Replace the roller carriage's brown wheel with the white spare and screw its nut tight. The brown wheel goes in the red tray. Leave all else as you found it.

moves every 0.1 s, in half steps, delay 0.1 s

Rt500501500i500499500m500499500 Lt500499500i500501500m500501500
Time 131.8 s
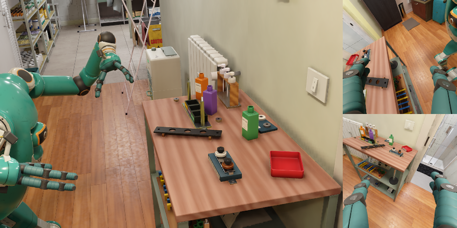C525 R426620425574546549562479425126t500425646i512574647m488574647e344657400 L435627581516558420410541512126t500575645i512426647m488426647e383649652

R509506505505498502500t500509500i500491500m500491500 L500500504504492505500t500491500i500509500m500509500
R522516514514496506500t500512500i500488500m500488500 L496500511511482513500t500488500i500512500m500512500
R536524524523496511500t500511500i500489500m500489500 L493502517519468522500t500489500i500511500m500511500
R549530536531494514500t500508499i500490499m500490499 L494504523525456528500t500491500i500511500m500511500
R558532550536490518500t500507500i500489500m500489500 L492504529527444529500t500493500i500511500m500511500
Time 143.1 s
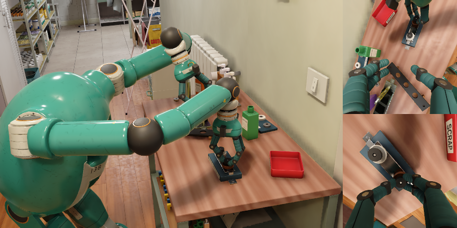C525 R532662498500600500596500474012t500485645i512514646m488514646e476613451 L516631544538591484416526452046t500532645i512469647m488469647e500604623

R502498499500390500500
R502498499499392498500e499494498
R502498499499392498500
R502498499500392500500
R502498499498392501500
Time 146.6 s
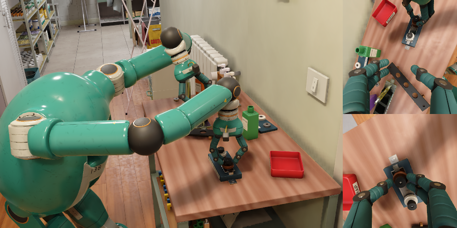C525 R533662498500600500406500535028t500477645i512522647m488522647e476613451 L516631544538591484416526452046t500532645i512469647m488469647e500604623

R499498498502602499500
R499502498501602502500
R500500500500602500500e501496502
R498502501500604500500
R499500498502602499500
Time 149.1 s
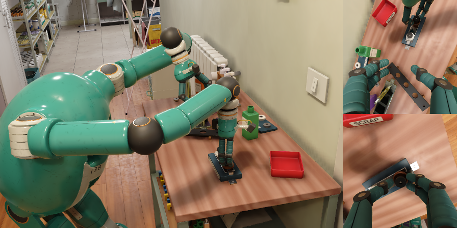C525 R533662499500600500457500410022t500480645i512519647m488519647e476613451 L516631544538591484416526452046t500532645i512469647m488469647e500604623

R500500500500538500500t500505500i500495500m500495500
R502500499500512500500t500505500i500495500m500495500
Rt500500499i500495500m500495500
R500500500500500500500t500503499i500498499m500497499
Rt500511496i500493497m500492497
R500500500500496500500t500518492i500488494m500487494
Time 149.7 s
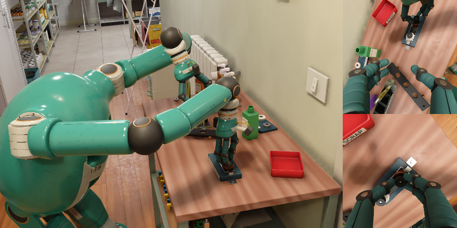C525 R533662499500600500442500418015t500483645i512515647m488515647e476613451 L516631544538591484416526452046t500532645i512469647m488469647e500604623

R500500500500472500500t500520491i500486494m500486494
R500500500500446500500m500486494
R500500500500422500500e500494500
R500500500500406500500
R499498498500398500500
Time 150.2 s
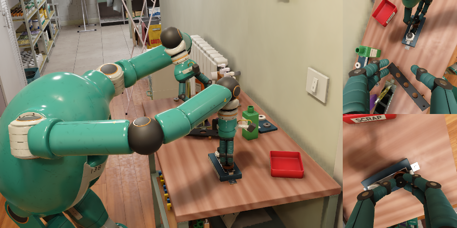C525 R533662499500600500495500400012t500485645i512514646m488514646e476613451 L515631544538591484416526452046t500532645i512469647m488469647e500604623

R499498498500396500500
R499500498500398500500
R499500498499398498500e502494499
R499498498499396498500
R500498500498398501500
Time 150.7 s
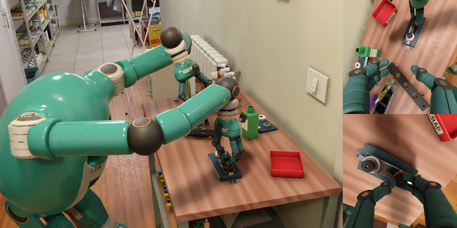C525 R532662499501600500580500440012t500485645i512514646m488514646e476613450 L515631544538591484416526452046t500532645i512469647m488469647e500604623

R502500499498398501500
R502498499500396500500
R501498497500396500500e498494496
R502500499500398500500
R502498499500396500500
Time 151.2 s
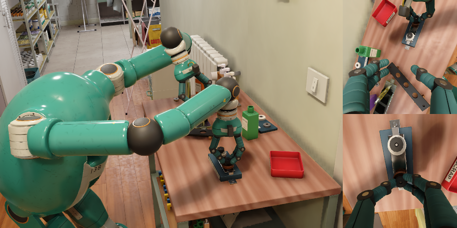C525 R532662498500600500595500532012t500485645i512514646m488514646e476613450 L516631544538591484416526452046t500532645i512469647m488469647e500604623

R502498499500398500500
R502498499500396500500
R503498501500396500500e497494499
R503498501499396498500
R501498502499396498500
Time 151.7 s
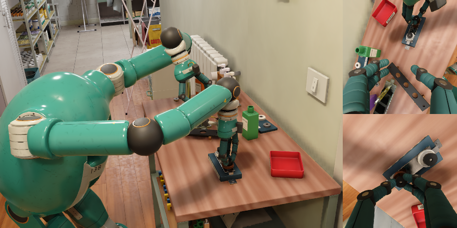C525 R533662498500600500527499596012t500485645i512514646m488514646e476613450 L515631544538591484416526452046t500532645i512469647m488469647e500604623

R501498502498398501500
R501498502498396501500
R501498502500396500500e501494502
R501498502500396500500
R501498502500396500500
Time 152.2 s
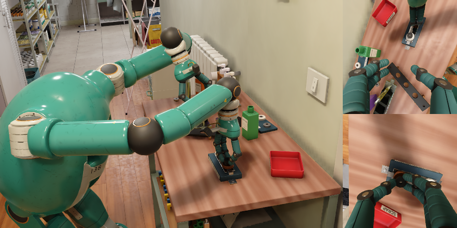C525 R533662498500600500435500576012t500485645i512514646m488514646e476612451 L516631544538591484416526452046t500532645i512469647m488469647e500604623

R501498502500396500500
R499498503500398500500
R499498503499398498500e500494500
R499498503499396498500
R498498501498398501500
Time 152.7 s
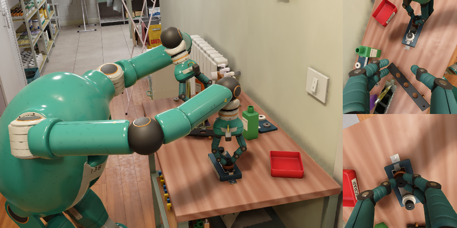C525 R533662498501600501401501489012t500485645i512514646m488514646e476612451 L516631544538591484416526452046t500532645i512469647m488469647e500604623

R498498501498414501500
R500498500500434500500t500514494i500490496m500490496
R500498500500460500500t500505498i500496499m500496499
Rt500499500i500501500m500501500
Rt500498500i500502500m500502500
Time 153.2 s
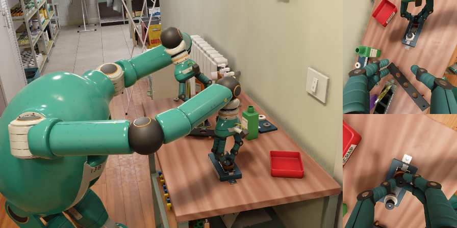C525 R533661499500600500419500441015t500484645i512515646m488515647e476613452 L516631544538591484416526452046t500532645i512469647m488469647e500604623

Rt500497500i500503500m500503500
Rt500496500i500504500m500504500
Rt500495500i500505500m500506500
hold
R500500500500504500500m500503500
R500500500500526500500m500501500
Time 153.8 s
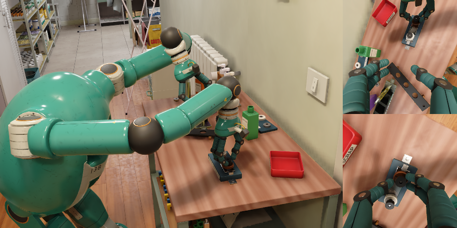C525 R533661499500600500419500442027t500478645i512521646m488522647e476613452 L516631544538591484416526452046t500532645i512469647m488469647e500604623

R499502498500554500500e498494496
R499502498500578500500
R502500499502594499500
R500502500502602499500
R499500498500604500500
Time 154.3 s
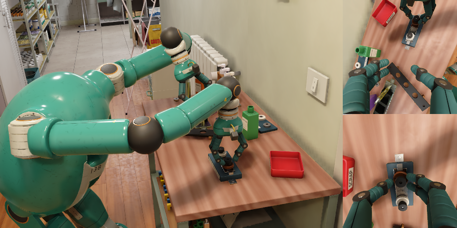C525 R533662498500600501400500503028t500477645i512522646m488522647e476613451 L516631544538591484416526452046t500532645i512469647m488469647e500604623

R499498498500602500500e500494500
R500500500500602500500
R500500500502604499500
R497502499503604501500
R499500498500602500500e499496498
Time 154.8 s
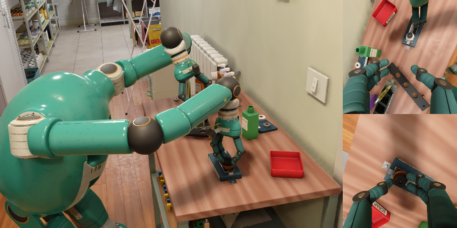C525 R533662498500600500447500585028t500477645i512522646m488522647e476613451 L516631544538591484416526452046t500532645i512469647m488469647e500604623

R500500500500602500500
R498498501500604500500
R497500499500604500500
R498500501502602499500e502498499
R498500501502602499500
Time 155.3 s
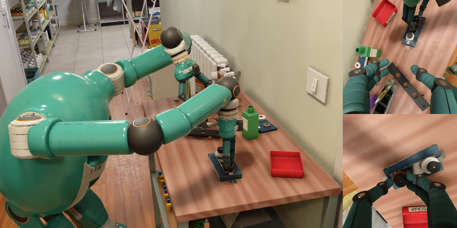C525 R532662498500600500541500591028t500477645i512522646m488522647e476613451 L516631544538591484416526452046t500532645i512469647m488469647e500604623

R500500500502602499500
R500500500501604502500e498498501
R499500503501604502500
R499500503500604500500
R499502503500602500500
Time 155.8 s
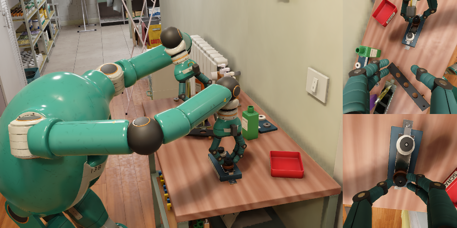C525 R532662498500600500598500517028t500477645i512522646m488522647e476613451 L516631544538591484416526452046t500532645i512469647m488469647e500604623

R501500502502602499500e499494498
R501500502502604499500
R500498500500604500500
R500500500500602500500
R501500502500602500500
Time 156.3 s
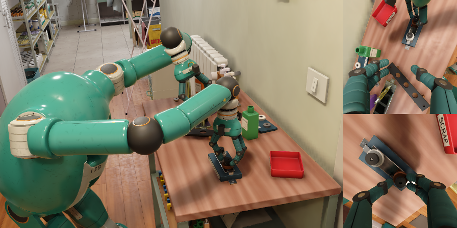C525 R532662498500600500570500428028t500477645i512522646m488522647e476613451 L516631544538591484416526452046t500532645i512469647m488469647e500604623

R501500502500602500500
R502500499500604500500e501496502
R502500499502604499500
R502500499502600499500t500504500i500496500m500496500
R502500499500586500500t500505500m500495500
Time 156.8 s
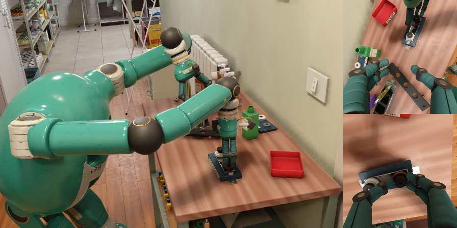C525 R533662499500600501480501402028t500477645i512522646m488522647e476613451 L516631544538591484416526452046t500532645i512469647m488469647e500604623

R502500499500568500500i500496500m500495500e502494504
R500500500500538500500t500505500i500496500m500495500
R500500500500514500500t500505500i500496500m500495500
Rt500499500i500496500m500495500
R500500500t500504498i500498499m500497498
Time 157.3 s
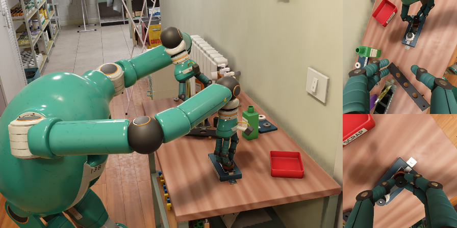C525 R533662499500600500442500419017t500482646i512517647m488517647e476612451 L516631544538591484416526452046t500532645i512469647m488469647e500604623

R500500500500494500500t500511495i500493497m500492496
R500500500500472500500t500519492i500488495m500487494
R498500501500446500500t500520492i500487495m500486495
R498500501500422500500
R500498500500404500500i500486495
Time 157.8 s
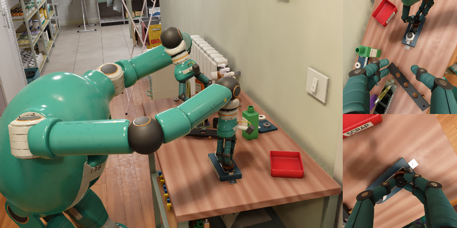C525 R533662499500600500468500405013t500485645i512515646m488515646e476613451 L516631544538591484416526452046t500532645i512469647m488469647e500604623

R499498498500398500500t500517492e499496498
R499500498500398500500
R499500498499398498500
R499498498499398498500
R499498498498398501500
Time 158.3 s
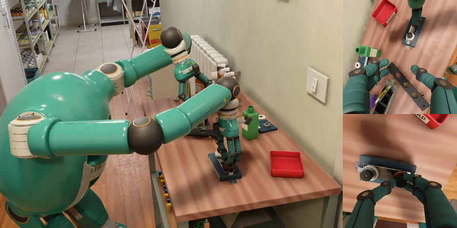C525 R532662499501600501559500419013t500485645i512515646m488515646e476613451 L515631544538591484416526452046t500532645i512469647m488469647e500604623

R501500497498396501500e500494500
R501500497500396500500
R501498497500398500500
R502498499500398500500
R502498499500396500500
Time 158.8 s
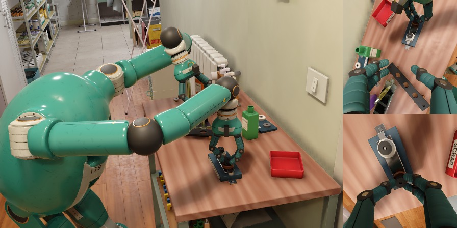C525 R532662498500600500600500503013t500484645i512515646m488514646e476613450 L516631544538591484416526452046t500532645i512469647m488469647e500604623

R502498499500396500500e501494502
R502500499500396500500
R502498499499398498500
R502498499499398498500
R503498501498396501500e501494506
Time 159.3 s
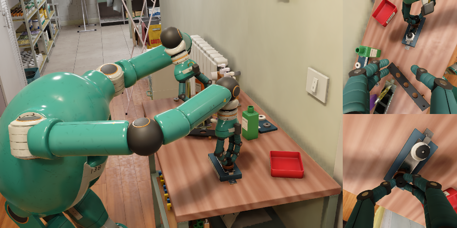C525 R532661498501600500553499585013t500484645i512515646m488514646e476613450 L516631544538591484416526452046t500532645i512469647m488469647e500604623

R503498501498396501500
R503498501500396500500
R501498502500398500500
R501498502500398500500
R501498502500396500500e502494504
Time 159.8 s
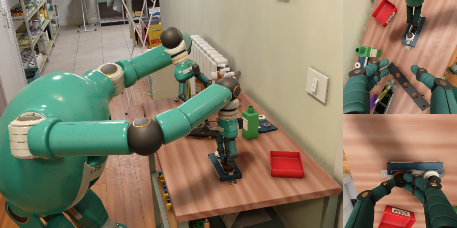C525 R533661498500600500460500592013t500484645i512515646m488514646e476613451 L516631544538591484416526452046t500532645i512469647m488469647e500604623

R501498502499396498500
R501496502499398498500
R501496502498398501500
R499496503498396501500
R499494503500396500500e497492499
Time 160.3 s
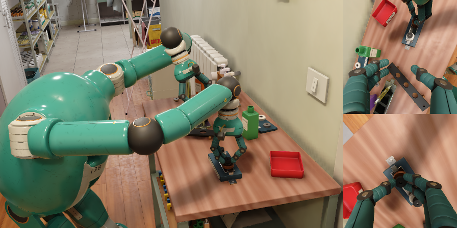C525 R533661498500600500402500518013t500484645i512515646m488514646e476613452 L516631544538591484416526452046t500532645i512469647m488469647e500604623

R499494503500398500500
R499494503499414498500
R498496501500432500500
R500496500500460500500
hold
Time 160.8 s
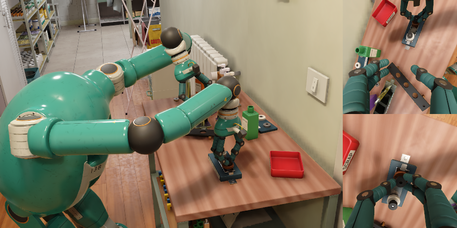C525 R533661499500600500418500443013t500484645i512515646m488515646e476613452 L516631544537591484416526452046t500532645i512469647m488469647e500604623

hold
Rt500513494i500490496m500490496
Rt500505499i500496499m500497499
R500498500t500499500i500501500m500501500
R500498500500502500500t500498500i500502500m500502500
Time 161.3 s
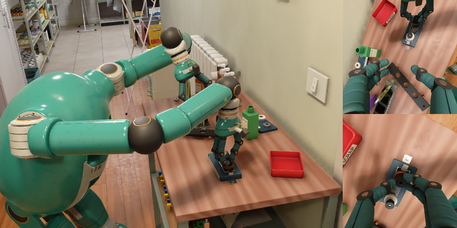C525 R533661499500600500419500441016t500483646i512516647m488516647e476613452 L516631544538591484416526452046t500532645i512469647m488469647e500604623

R500500500500506500500t500497500i500503500m500503500
R500502500500512500500t500496500i500504500m500504500
R500502500500532500500t500496500i500504500m500505500
R499502498500556500500
R499502498500578500500t500498500e498496496
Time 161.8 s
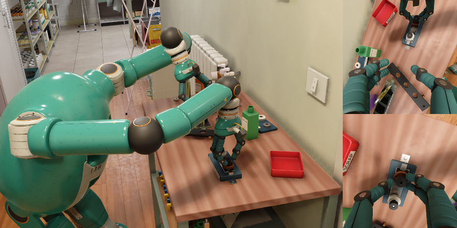C525 R533661498500600500407500464026t500478646i512521647m488521647e476613452 L516631544538591484416526452046t500532645i512469647m488469647e500604623

R499502498500594500500
R500500500500600500500
R500500500502602499500
R499500498502602499500e500496496
R499500498501602502500
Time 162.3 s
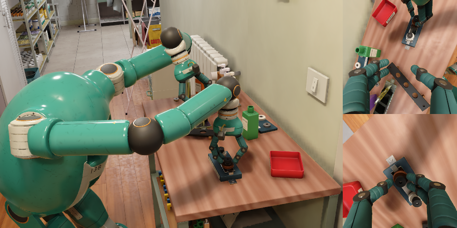C525 R533661498501600500415500553028t500477646i512522647m488522647e476613451 L516631544538591484416526452046t500532645i512469647m488469647e500604623

R499498498501602502500
R498500501500604500500
R500500500500602500500e496498497
R500500500502602499500
R499498498502602499500
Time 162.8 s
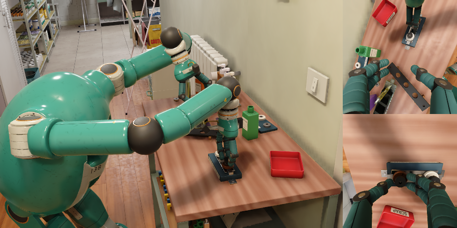C525 R533661498500600500495500600028t500477646i512522647m488522647e476612451 L516630544538591484416526452046t500532645i512469647m488469647e500604623

R497502499500602500500
R498500501500602500500e500496500
R499500503500602500500
R498498501500604500500
R498500501502604499500
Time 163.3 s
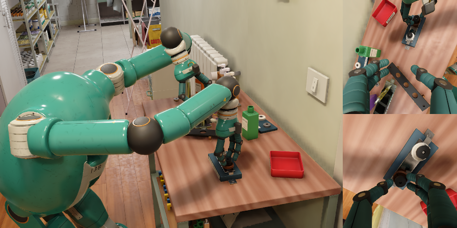C525 R532661498500600500580500560028t500477646i512522647m488522647e476613451 L516631544538591484416526452046t500532645i512469647m488469647e500604623

R500500500502604499500e502498499
R500500500500602500500
R501500502500602500500
R500500504502602499500e501498502
R501500502502602499500
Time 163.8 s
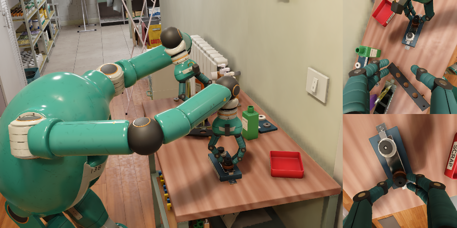C525 R532661498500600500595500468028t500477646i512522647m488522647e476613451 L516631544538591484416526452046t500532645i512469647m488469647e500604623

R500498500502602499500
R500500500501602502500
R501500502500602500500e499496503
R501502502500604500500
R502500499502604499500
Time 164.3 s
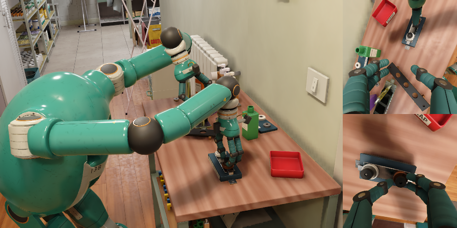C525 R533661499500600500527500404028t500477646i512522647m488522647e476612451 L516631544538591484416526452046t500532645i512469647m488469647e500604623

R502502499502602499500
R502500499500598500500t500504500i500495500m500495500e501494502
R500500500500586500500t500505500m500494500
R502498499500568500500t500505500i500495500
R500500500500538500500t500505500i500494500m500494500
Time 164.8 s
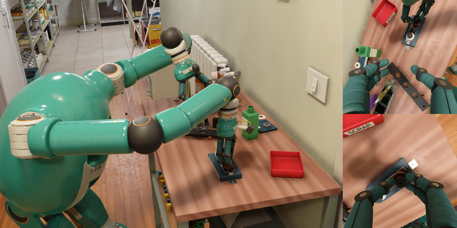C525 R533661498500600500447500415019t500481646i512518647m488518647e476612451 L516631544538591484416526452046t500532645i512469647m488469647e500604623

Rt500505500i500495500m500494500
R500500500500502500500t500501500i500494500m500494500
Rt500507497i500495498m500494498
R500500500500494500500t500514493i500490495m500490495
R501500502500472500500t500520490i500486493m500485493
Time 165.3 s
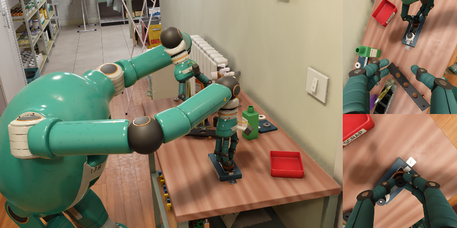C525 R533661499500600500443500418014t500483645i512514647m488515647e476612451 L516631544538591484416526452046t500532645i512469647m488469647e500604623

R501500502500446500500
R500498500500422500500t500519492i500486494
R498498501500404500500e499496498
R500498500500398500500
R499498498500398500500
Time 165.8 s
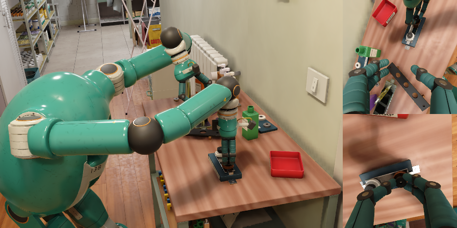C525 R533661499500600500514500401012t500485645i512514646m488514647e476613451 L516631544538591484416526452046t500532645i512469647m488469647e500604623

R499498498500398500500
R499498498500398500500e498496496
R500498500499396498500
R500498500499396498500
R499498498498398501500
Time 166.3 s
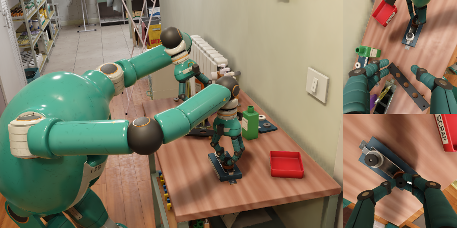C525 R532661498501600500590500456012t500485645i512514646m488514647e476613451 L515631544538591484416526452046t500532645i512469647m488469647e500604623

R502498499498398501500
R502498499500396500500e499494498
R502498499500396500500
R502498499500398500500
R502498499500396500500
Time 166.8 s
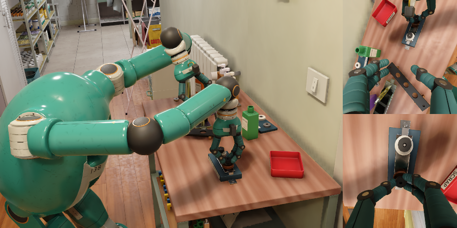C525 R532661498500600500587500549012t500485645i512514646m488514647e476613451 L515631544538591484416526452046t500532645i512469647m488469647e500604623

R502498499500396500500
R502498499499396498500e499494498
R503498501499396498500
R503498501500398500500
R503498501498398501500
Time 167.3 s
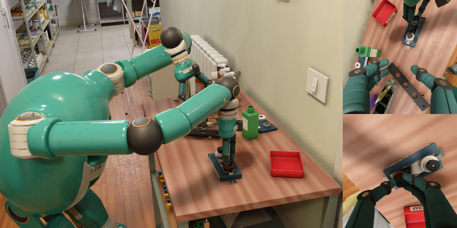C525 R533661498500600501508499600012t500485645i512514646m488514647e476613451 L515631544538591484416526452046t500532645i512469647m488469647e500604623

R503498501498396501500
R501498502500396500500e501494502
R501498502500396500500
R501496502500398500500
R501496502500398500500
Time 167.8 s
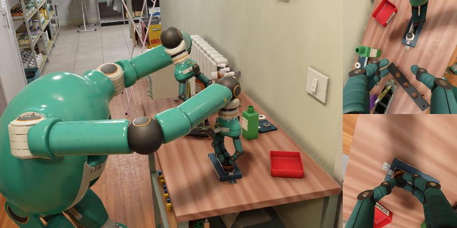C525 R533661498500600500421500562012t500485645i512514646m488514647e476612451 L516631544538591484416526452046t500532645i512469647m488469647e500604623

R501498502500396500500
R501500502498396501500e499494503
R500500500497398499500
R498498501499400498500
R498498501500412500500
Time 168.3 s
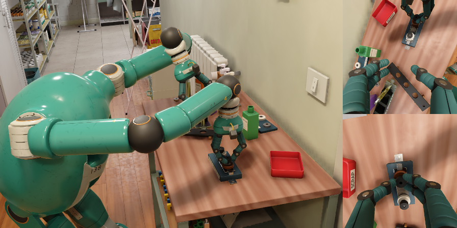C525 R533660498501600500405501470012t500485645i512514646m488514647e476612451 L516631544538591484416526452046t500532645i512469647m488469647e500604623

R500500500500432500500
R501502502500462500500
hold
R500500500
hold
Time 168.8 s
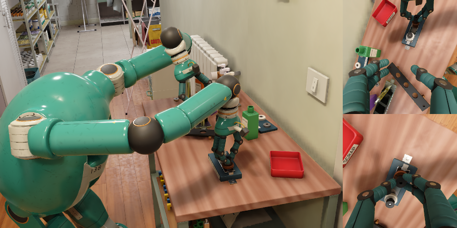C525 R533660499501600500419501441012t500485645i512514646m488514647e476613452 L516631544538591484416526452046t500532645i512469647m488469647e500604623

R500496500
R500482500500506500500
R497464499500512500500
R487448500501518497500e491466487
R470440503504520494500
R447448506506514486500
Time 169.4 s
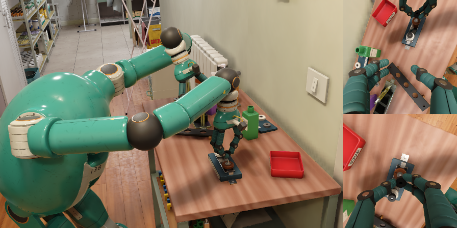C525 R531651499502600501413503450012t500485645i512514646m488514647e474606449 L516631544538591484416526452046t500532645i512469647m488469647e500604623

R427464509510506480500
R417468507511502477500
R415470508509502478500
R420474510509502478500 L504504489501502502500
R428478508508502480500e475490459 L511510472503506505500
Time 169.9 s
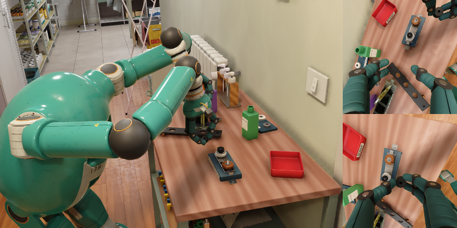C525 R511641501523597508414524456012t500485645i512514646m488514647e467605430 L516631544537591484416526453046t500532645i512469647m488469647e501605622

R440482505508502485500e478486469 L519514453504510509500e528504457
R451484504506500486500 L524518439505514511500e528500448
R460486504504500489500 L527524429505516515500e532506433
R469490504503500492500 L533528417506518517500e536516414
R481494503503500496500 L537530411506520517500e532518406
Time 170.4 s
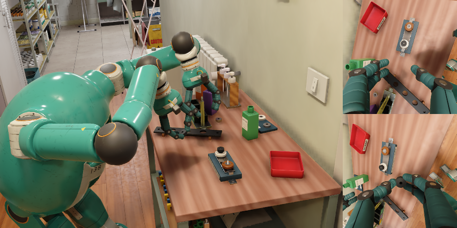C525 R497636503537592513418539459012t500485645i512514646m488514647e462601424 L521636528525596484408518464046t500532645i512469647m488469647e509607605

L536532409506520517500
L532532415507518514500
L528538426509516513500
L524542439508512512500
L519546453510508511500
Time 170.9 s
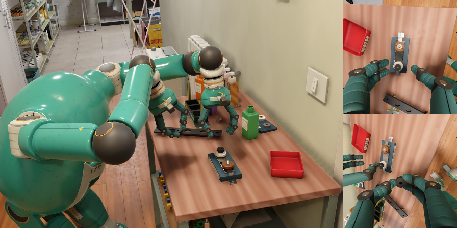C525 R495636503538591514418540459012t500485645i512514646m488514647e462601423 L530646506507599490402505481046t500532645i512469647m488469647e514611580

L513546467511506508500
L508544476509504505500
L506538484508500503500
L505530491507500501500
L502518495504500500500
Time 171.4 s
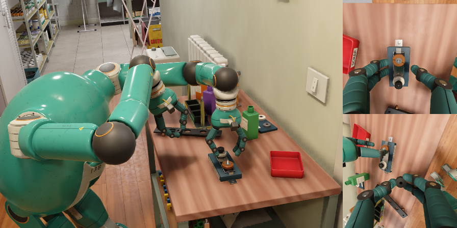C525 R495636503538591514418540459012t500485645i512514646m488514647e462601423 L533657499500600499401500485046t500532645i512469647m488469647e513615569

hold
hold
hold
hold
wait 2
L501518502t500499500i500501500m500501500
